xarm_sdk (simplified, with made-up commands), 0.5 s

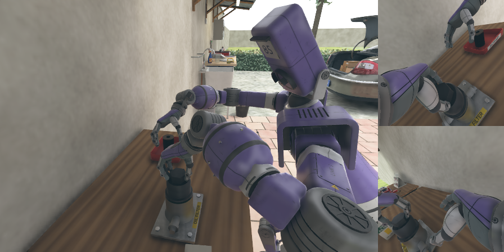R 535 153 1056, -44 61 -66, 82 58 0, 77, tips 15 1 124, 21 92 126, 4 93 125, -13 93 122. L 430 301 1033, 0 0 -100, -99 12 0, 42, tips 17 -17 124, 21 -74 125, 4 -75 125, -13 -70 121. Base. Camera 211 748 1428, 34 -84 -42, -93 -37 -1
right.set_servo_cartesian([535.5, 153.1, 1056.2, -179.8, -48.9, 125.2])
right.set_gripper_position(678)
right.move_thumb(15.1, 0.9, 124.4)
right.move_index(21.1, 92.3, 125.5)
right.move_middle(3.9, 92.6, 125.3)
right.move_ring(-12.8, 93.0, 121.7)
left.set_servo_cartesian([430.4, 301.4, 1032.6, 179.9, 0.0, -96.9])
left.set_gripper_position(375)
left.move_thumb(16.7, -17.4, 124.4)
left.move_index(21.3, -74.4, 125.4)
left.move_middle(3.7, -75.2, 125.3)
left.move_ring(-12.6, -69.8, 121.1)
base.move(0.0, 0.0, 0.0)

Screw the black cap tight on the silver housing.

right.set_servo_cartesian([535.7, 153.2, 1056.1, -179.8, -48.9, 125.2])
right.set_gripper_position(679)
right.move_thumb(15.2, 1.0, 124.4)
right.move_index(21.0, 92.8, 125.4)
right.move_middle(3.9, 92.7, 125.3)
right.move_ring(-12.7, 93.1, 121.7)
left.set_servo_cartesian([430.2, 303.4, 1031.3, 179.6, 0.0, -156.0])
left.set_gripper_position(239)
left.move_thumb(13.6, -39.7, 119.3)
left.move_index(20.2, -61.6, 122.4)
left.move_middle(4.6, -69.2, 123.3)
left.move_ring(-12.6, -69.8, 121.2)
base.move(-0.1, 0.0, 0.0)
